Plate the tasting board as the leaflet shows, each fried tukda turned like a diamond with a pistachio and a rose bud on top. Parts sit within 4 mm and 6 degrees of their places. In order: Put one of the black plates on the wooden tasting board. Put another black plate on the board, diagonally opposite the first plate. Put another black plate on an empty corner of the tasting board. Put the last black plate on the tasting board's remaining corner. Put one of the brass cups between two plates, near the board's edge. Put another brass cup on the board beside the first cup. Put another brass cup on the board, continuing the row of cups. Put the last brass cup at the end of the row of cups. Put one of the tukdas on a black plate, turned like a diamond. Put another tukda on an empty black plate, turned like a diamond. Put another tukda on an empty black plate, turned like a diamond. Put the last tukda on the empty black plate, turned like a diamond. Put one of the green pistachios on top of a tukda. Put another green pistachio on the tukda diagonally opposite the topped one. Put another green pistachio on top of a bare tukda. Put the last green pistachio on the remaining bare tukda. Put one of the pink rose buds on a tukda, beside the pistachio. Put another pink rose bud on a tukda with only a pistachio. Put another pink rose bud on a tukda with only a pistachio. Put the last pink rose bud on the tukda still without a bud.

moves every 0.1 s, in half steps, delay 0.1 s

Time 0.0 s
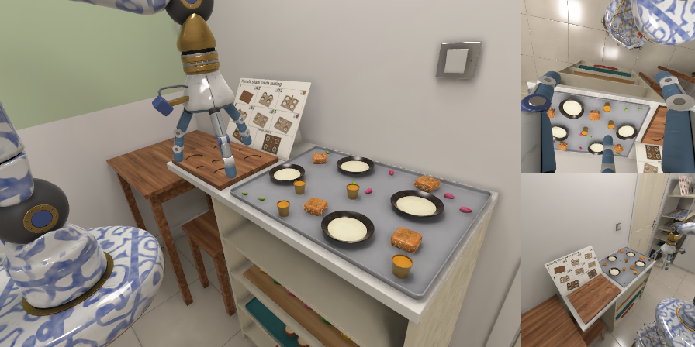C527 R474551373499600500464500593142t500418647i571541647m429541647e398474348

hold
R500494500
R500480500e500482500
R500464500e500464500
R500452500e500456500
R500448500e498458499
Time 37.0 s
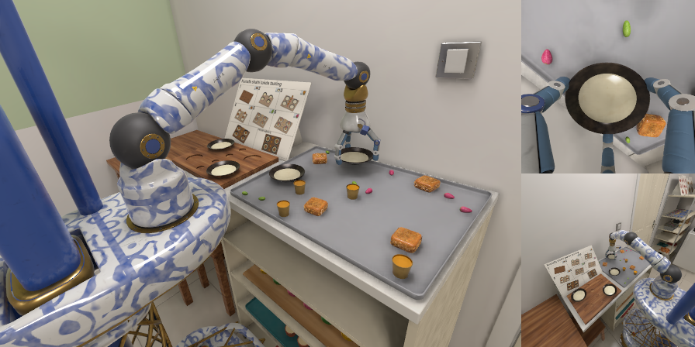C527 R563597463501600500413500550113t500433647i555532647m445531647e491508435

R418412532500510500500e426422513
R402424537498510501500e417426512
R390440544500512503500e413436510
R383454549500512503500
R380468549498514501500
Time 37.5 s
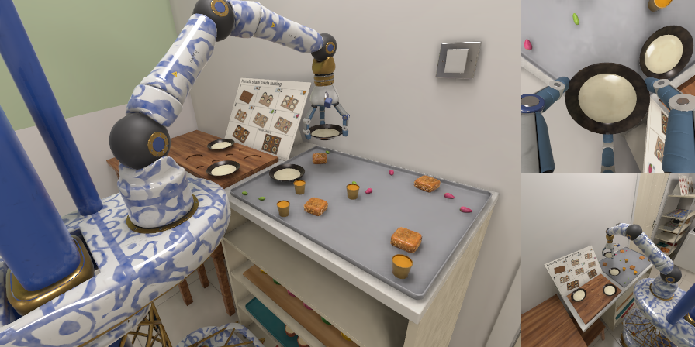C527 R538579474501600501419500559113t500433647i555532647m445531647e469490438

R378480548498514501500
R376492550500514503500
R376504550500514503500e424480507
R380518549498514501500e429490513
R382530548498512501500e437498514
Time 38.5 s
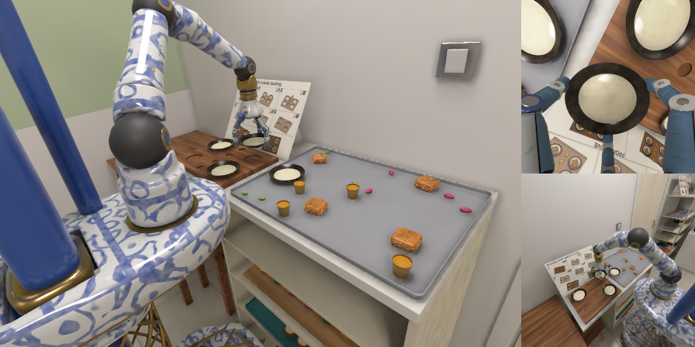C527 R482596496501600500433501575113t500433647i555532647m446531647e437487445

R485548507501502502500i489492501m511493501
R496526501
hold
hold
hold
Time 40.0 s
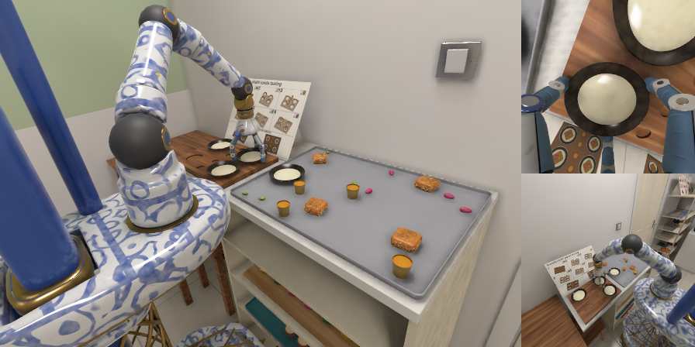C527 R479607497500600500434500575111t500432647i555530647m447530647e437493450

R502500499t500501500i500501500m500501500
Rt500499500i501501500m499501500
R500500500t500498500i501501500m498501500
Rt500498500i502501500m498501500
Rt500497500i502501500m497501500
Rt500494500i507504500m491505500
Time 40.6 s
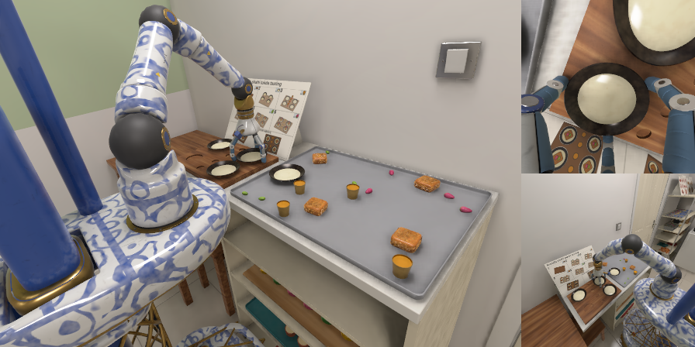C527 R479607497500600500434500575118t500429647i558533647m444532647e437493450

Ri507504500m490506500
Rt500498500m493504500
Ri502502500
hold
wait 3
R500486500t500499500i501501500m499501500
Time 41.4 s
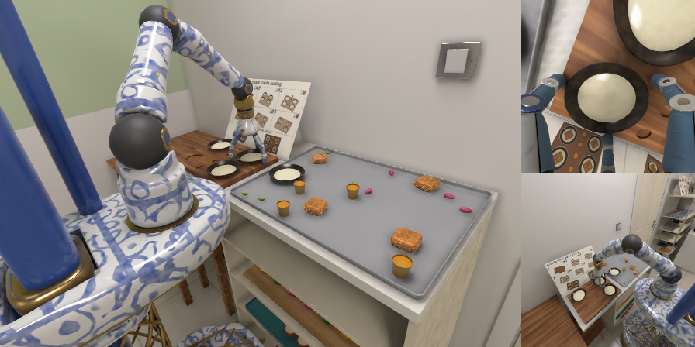C527 R479607497500600500434500575134t500425646i565537647m435537647e437493450

R502472496
R512458483
R528454465500496500500
R550462437499492498500
R569474413499488498500e536464461
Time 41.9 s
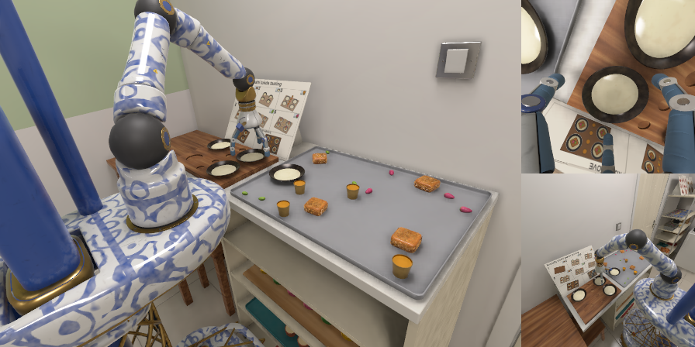C527 R485598489501600500432500573136t500424646i566538647m434538647e439485443

R580486398500484500500e544468462
R580496398498484501500
R572506407497488500500
R563514422499490498500
R544520442499492498500
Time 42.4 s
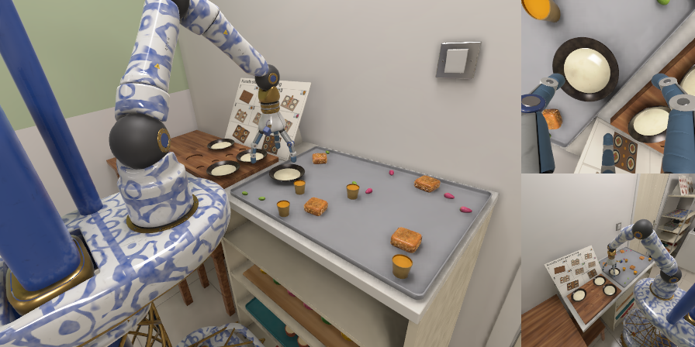C527 R505598465500600501423500564136t500424646i566538647m434538647e452479435

R528522465
R513516484
R503506495
hold
hold
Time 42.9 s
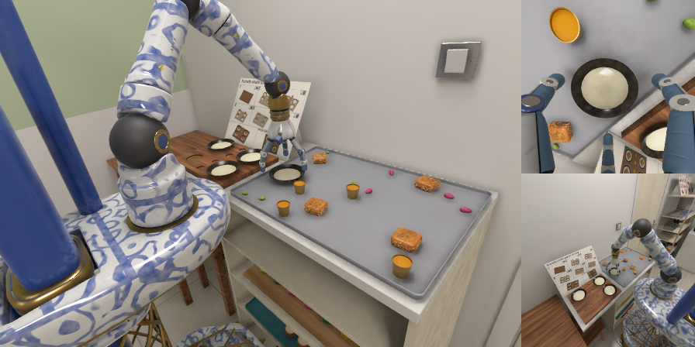C527 R508601460501600500422500563136t500424646i566538647m434538647e456480434

hold
hold
R506508498
R512520496501500502500
R510530497
R504536499e512522518
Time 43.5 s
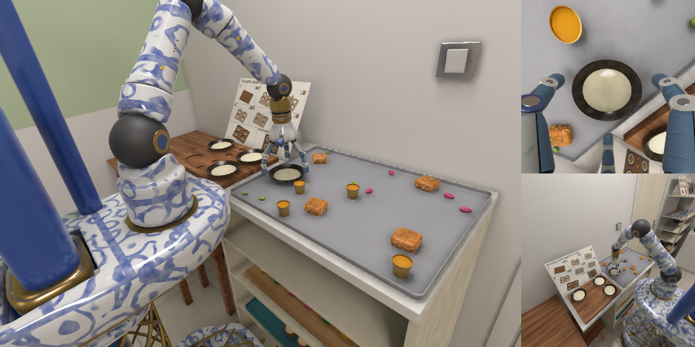C527 R510605459500600500422500563136t500424646i566538647m434538647e459482436

R500530500e508520517
R500522500
R502512499500500500500
hold
hold
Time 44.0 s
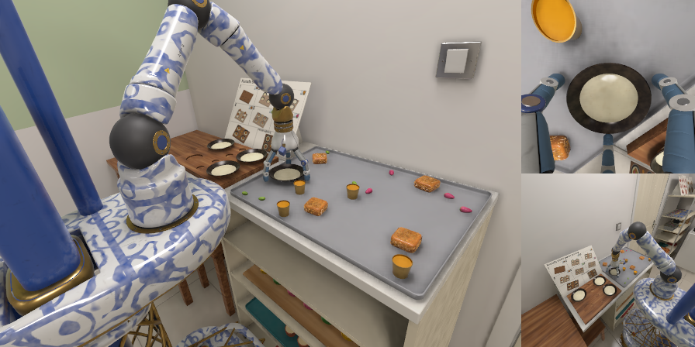C527 R510610459500600500422500563136t500424646i566538647m434538647e461486438

hold
Rt500504500i498498500m502499500
Rt500506500i496497500m504498500
hold
Ri496498500m503498500
Rt500501500i496498500m503498500
Rt500501500i496498500m503498500
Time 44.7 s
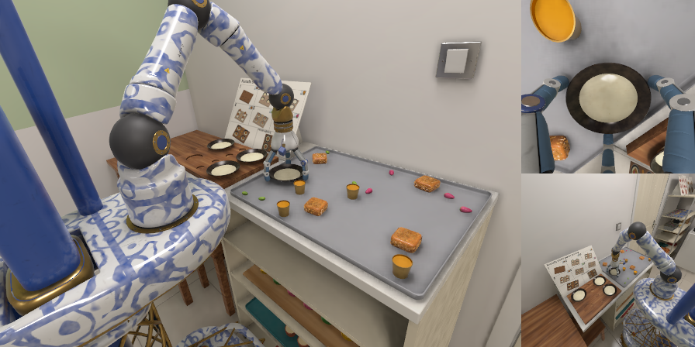C527 R510610459500600500422500563122t500431647i559534647m440535647e461486438

Rt500502500i496498500m503498500
Rt500503500i496498500m503498500
Rt500503500i501500500m503498500
Rt500503500m504498500
Rt500498500
Rt500499500i499500500m499500500
Rt500503501i494497501m504497501
Rt500508501i489494501m509495501
Rt500510501i487492501m513493501
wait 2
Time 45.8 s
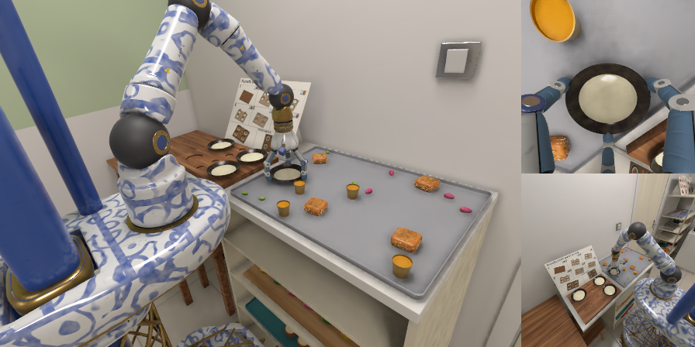C527 R510610459500600500422500563113t500435647i556532647m445532647e461486438

Ri488494501
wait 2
R500486500
R496474501
R483460508500498500500
R466450519
R434450539500498500500
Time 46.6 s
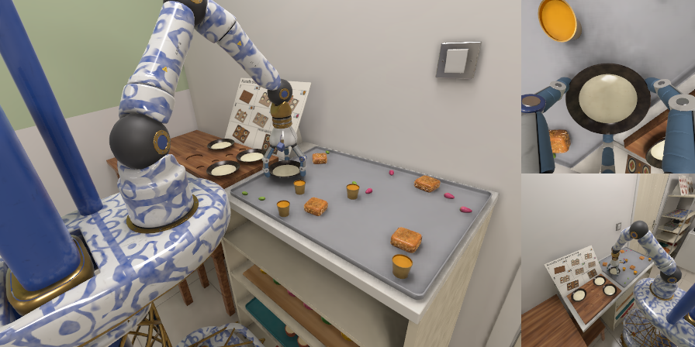C527 R508604460500600500422500562113t500435647i556532647m445532647e456481435

R407458556500496500500e428476493
R390474567498494501500e426486500
R384486569498492501500e433494505
R382494570500492500500e437500507
R382498570501492502500e439506510
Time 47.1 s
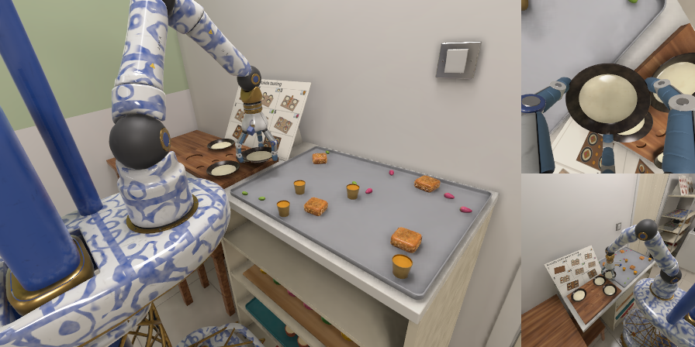C527 R482596476500600500419500559113t500435647i556532647m445532647e437477435

R384500569501492502500
R382498570501492502500
R383498567501492502500
R383500568500492503500e442524518
R384502569500492503500
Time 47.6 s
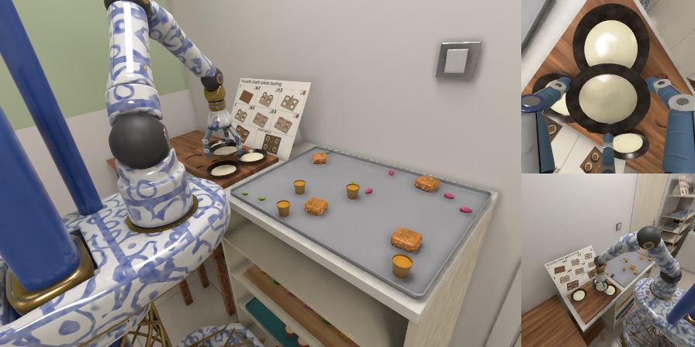C527 R450596495500600500415500553113t500435647i556532647m445532647e422482439

R385504568501494502500
R394510563501496502500
R407518556501496502500
R433524541
R460524524e477530516
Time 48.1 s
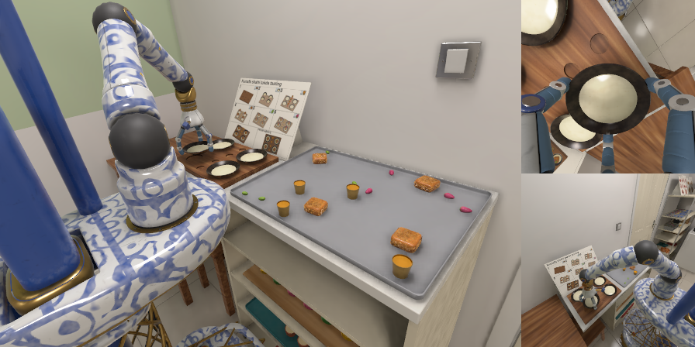C527 R423599511500600499413500548113t500435647i556532647m445532647e411492445

R483514511e485518507
Re497504502
hold
hold
R503510500502500499500
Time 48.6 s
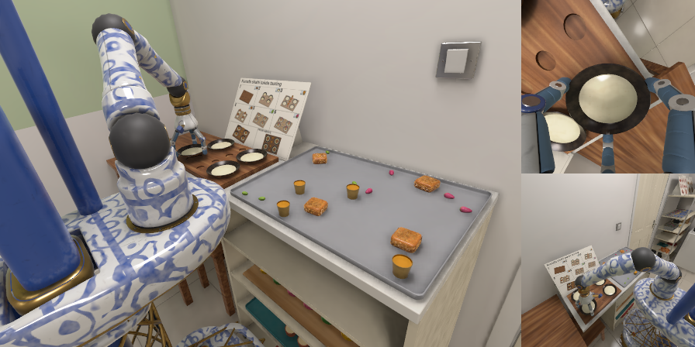C527 R419602513499600500413500548113t500435647i556532647m445532647e409494446

R506520501
R504522499
R503518500
R502512499
R500508500
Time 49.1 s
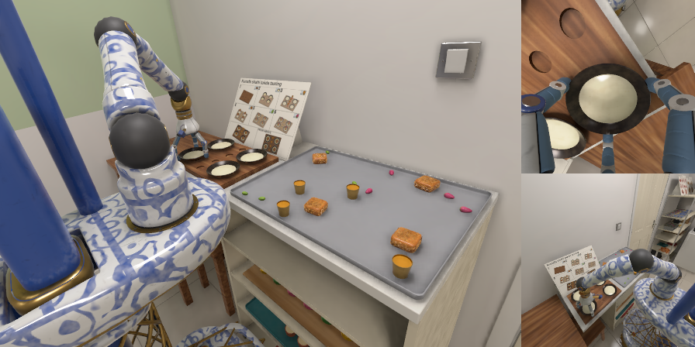C527 R420607513500600500413500548113t500435647i556532647m445532647e409496448

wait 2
Ri489492502
hold
R502500499t500506501i491494501m508495501
Rt500502500i497499500m503498500
Rt500499500i500501500m499500500
R500500500t500499500i501501500m499501500
Rt500498500i501501500m498501500
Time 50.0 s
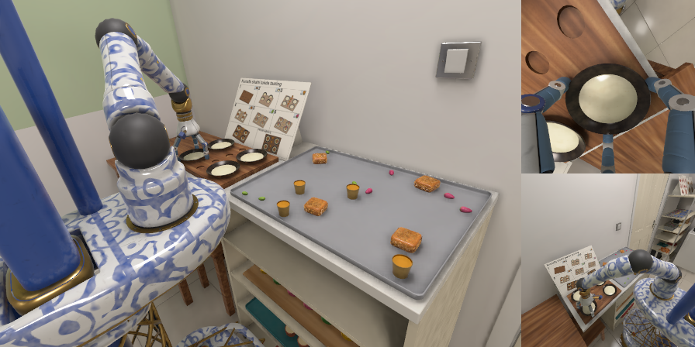C527 R420608513500600500413500548118t500432647i558534647m443533647e409497448

Rt500498500i502501500m498501500
Rt500494500i505503500m495503500
Rt500493500i506504500m493504500
Ri505503500
hold
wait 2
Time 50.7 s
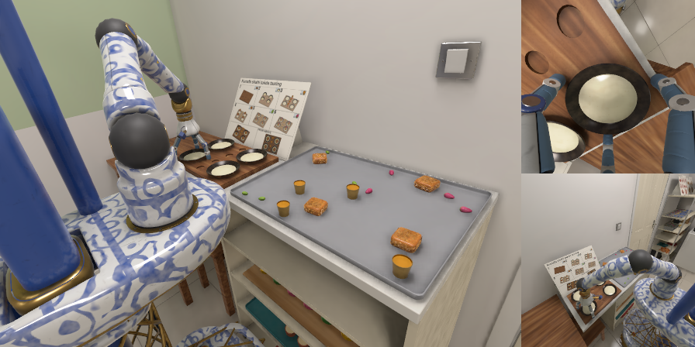C527 R420608513500600500413500548133t500425647i565538647m436537647e409497448

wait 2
R500492500
R500482500
R502476499
R502476499
R500484500
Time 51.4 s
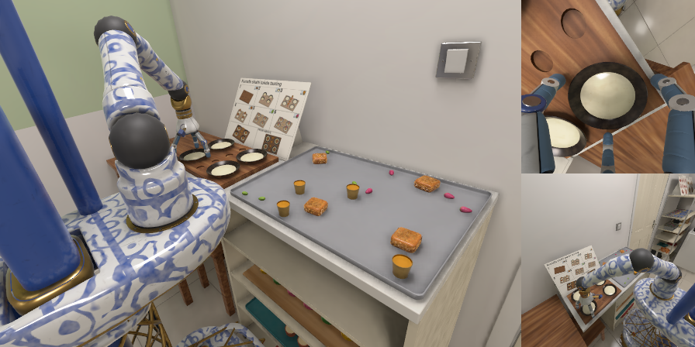C527 R420604513500600501412500548133t500425647i565538647m436537647e409494446

hold
hold
hold
R505488493t500506500i496497500m504498500
R512476486t500512500i491495500m509495500
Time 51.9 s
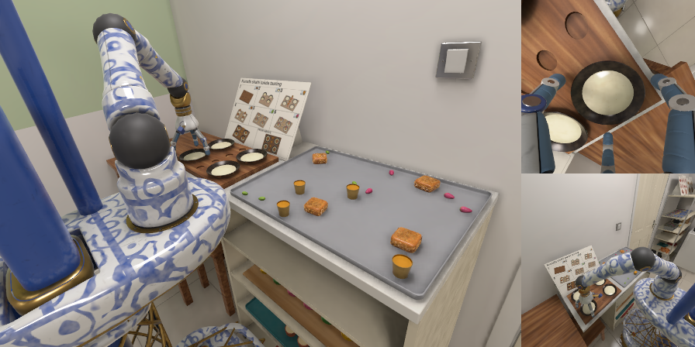C527 R420602513500600500413500548131t500426647i564537647m437536647e409493446

R524470469500504500500t500512500i491494500m509495500
R538470452500506500500i491495500m509495500
R558472428500510500500t500505500i491494500m509495500e519450457
R573478409499514498500t500504500i490495500m509495500e524446450
R580488398497516500500t500505500i490495500m509495500e533448451
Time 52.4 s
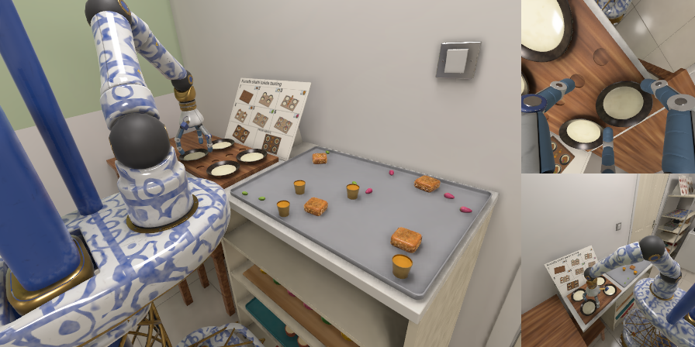C527 R432595498500600501416499555100t500440647i549528647m451528647e414481436

R582496397497518500500t500507500i490495500m510495500e536456456
R583500399497522500500t500508500i490494500m510494500e536462459
R583500399499524498500t500508500i490494500m510494500e537466460
R582500397497524500500t500508500i490494500m510494500e539470462
R582500397497524500500t500508500i491494500m509495500e540474463
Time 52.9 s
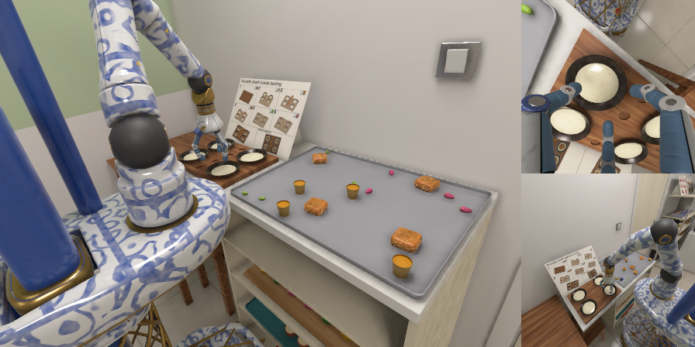C527 R454594471500600501428499570071t500451647i535520647m465520647e425471424

R583500399497524500500t500512500i495497500m505497500e540478463
R585500397499526498500t500512500i496498500m504498500e540482466
R583500399499526498500t500502499i496498499m504498499
R583500399497524500500t500504499i492495498m508495498
R586500396496522498500t500501500i500499500m501499500
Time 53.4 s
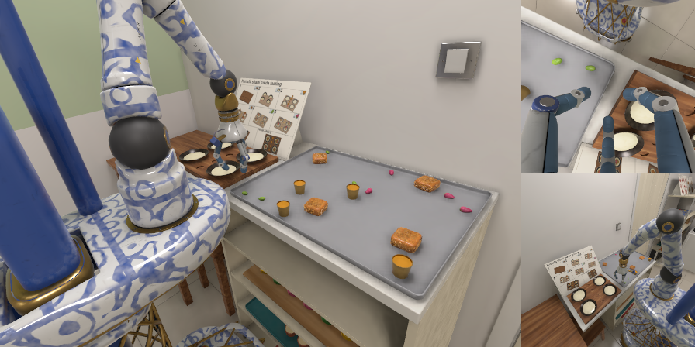C527 R475594444499600501446499584051t500462646i527515646m473516646e437466414

R585502395498522497500t500506499i497498499m503498499
R583504396499520498500t500503501i504502501m496502501e542500492
R583506399497518500500t500502500
R578514408496514498500
R566520419498510497500m499501500
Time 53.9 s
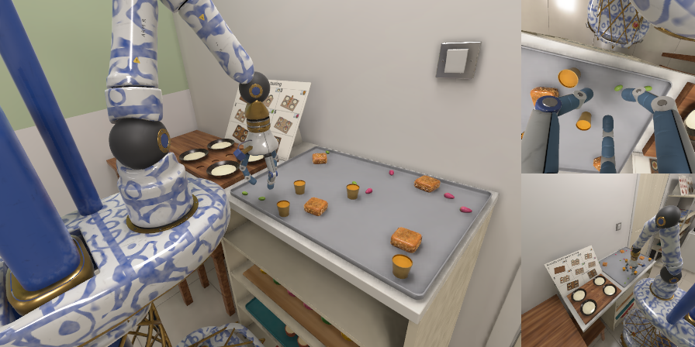C527 R496595418499600501461499592049t500467647i528516647m472516647e450466412

R550524440498506497500
R530524464499504498500
R513516484
hold
R502500499
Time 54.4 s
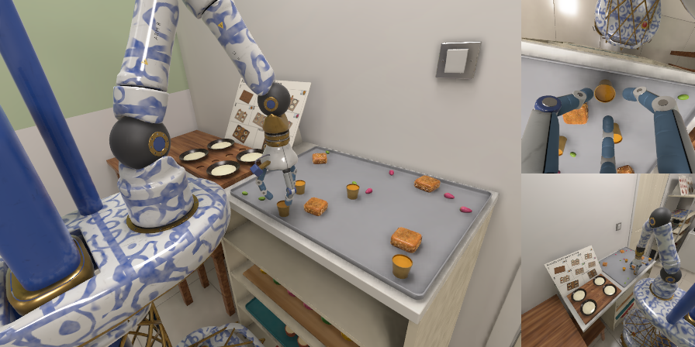C527 R503600409500600501464499593050t500467646i529516647m472516647e459469413

hold
R502502499
R501508494
R501516489497502500500
R501526492
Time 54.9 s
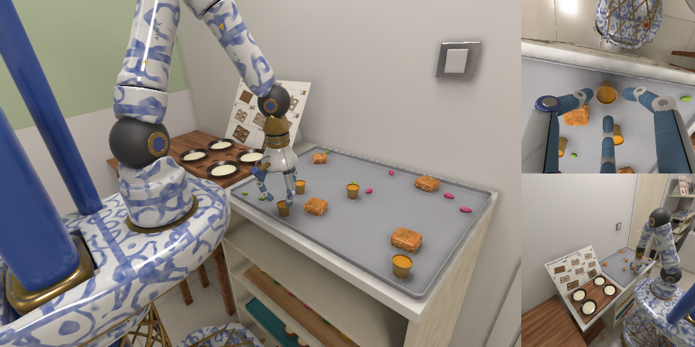C527 R503602408500600500464500593050t500467646i529516647m472516647e461470414

R500532497500500500500
R502528499
R502520499
hold
R498502501
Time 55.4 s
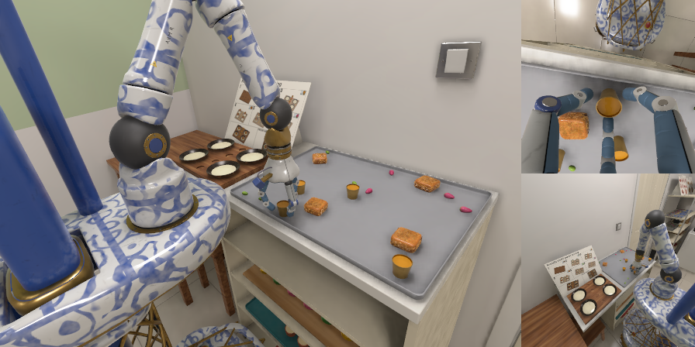C527 R504608407500600499464500593050t500467646i529516647m472516647e467473415

hold
R500500500
Rt500502500i497499500m502499500
Rt500505500i495498500m504497500
hold
Rt500505500i495497500m504497500
Rt500505500i495497500m505498500
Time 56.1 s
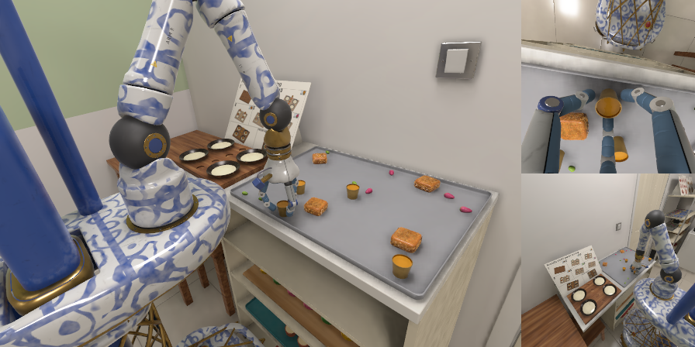C527 R503608407500600500464500593041t500471646i524514647m475514647e467473415

Rt500505500i495497500m505498500
Rt500505500i495497500m505498500
Rt500505500i495497500m504497500
Rt500499500i500499500m504497500
Rt500501500i498498499m501499500
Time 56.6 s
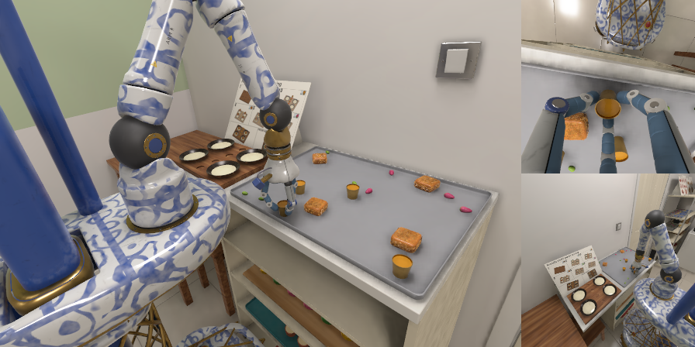C527 R503608407500600500464500593029t500477647i519512648m481511647e467473415

Rt500505498i494496497m505497498
Rt500507497i492495496m505497497
Rt500506498
hold
hold
